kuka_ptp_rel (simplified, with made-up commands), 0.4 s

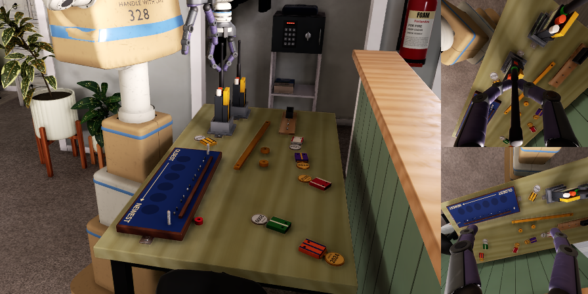R joints 131 10 -105 103 -73 37 93, 340 -109 333, 0 0 -100, 0 100 0, 126, tips 0 -74 146, 0 74 147. L joints 116 13 -107 130 -66 12 75, 267 132 212, 0 0 -100, 65 76 0, 4, tips 0 11 145, 0 -10 145. Torso joints 618. Base. Camera 920 -1023 533, -45 79 -42, 87 50 1

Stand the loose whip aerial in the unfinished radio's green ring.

R: PTP_REL {A1 -0.06, A2 -0.01, A3 -0.03, A4 0.01, A5 0.04, A6 -0.06, A7 0.02}
L: PTP_REL {A1 1.19, A2 -0.01, A3 -1.64, A4 0.03, A5 2.10, A6 0.16, A7 -45.92}
L: GRIP(0.0)
